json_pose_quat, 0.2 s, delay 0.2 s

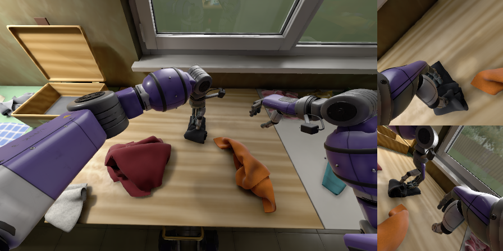R 471 -263 932, 16 8 -98, 87 46 18, 40, tips 15 19 124, 21 74 126, 4 74 125, -12 75 122. L 517 -45 836, -52 7 -85, -84 12 52, 40, tips 15 -19 125, 21 -74 125, 4 -75 125, -12 -75 122. Base. Head 0 53. Camera 165 0 1293, 61 0 -80, 0 -100 0
{"right": {"position": [0.471, -0.263, 0.932], "rotation": [0.046, 0.515, 0.852, 0.076], "gripper": 0.040, "thumb": [0.015, 0.019, 0.124], "index": [0.021, 0.074, 0.126], "middle": [0.004, 0.074, 0.125], "ring": [-0.012, 0.075, 0.122]}, "left": {"position": [0.517, -0.045, 0.836], "rotation": [0.177, 0.630, -0.728, -0.205], "gripper": 0.040, "thumb": [0.015, -0.019, 0.125], "index": [0.021, -0.074, 0.125], "middle": [0.004, -0.075, 0.125], "ring": [-0.012, -0.075, 0.122]}, "base": [0.000, 0.000, 0.000], "head": [0.000, 0.919]}

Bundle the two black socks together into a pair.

{"right": {"middle": [0.004, 0.074, 0.126], "ring": [-0.012, 0.075, 0.121]}, "left": {"position": [0.516, -0.045, 0.858], "rotation": [0.121, 0.643, -0.744, -0.135], "gripper": 0.045, "thumb": [0.015, -0.017, 0.125], "index": [0.021, -0.076, 0.125], "middle": [0.004, -0.077, 0.125], "ring": [-0.012, -0.078, 0.122]}}
